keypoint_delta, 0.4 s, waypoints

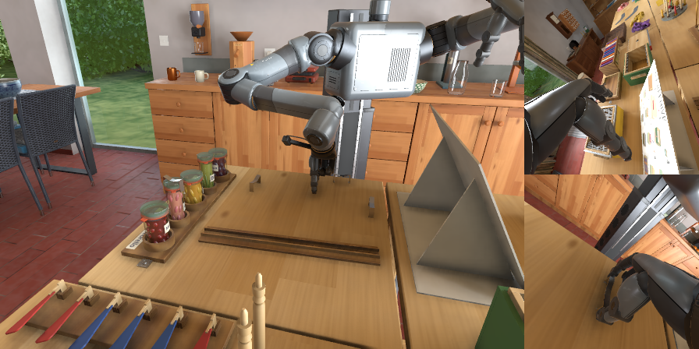R 165 433 900, -1 100 0, 36 0 93, 41, tips 17 5 124, 27 82 125, 6 44 74, -13 40 67. L 475 74 685, 0 100 0, -25 0 97, 96, tips 17 13 122, 29 -106 123, 6 -107 125, -18 -107 121. Base. Camera 458, 0 41 91, 100 0 0

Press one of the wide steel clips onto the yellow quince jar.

R500500500507499517493499482t503542491i496461487m500500497r500500498 L500500500 B500500500
